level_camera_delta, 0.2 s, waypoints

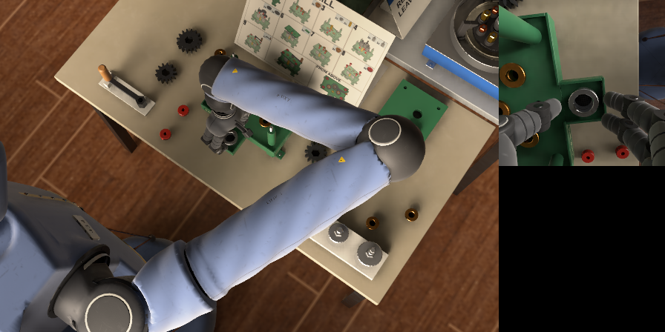R -132 1621 557, -1 100 0, -72 -1 -69, 52, tips 0 -38 177, 15 37 178, -15 37 178. Base. Camera 2509, -5 96 28, 100 5 0

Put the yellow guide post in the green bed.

R507488491500500500491t500505500i500495500m500495500 B500500500
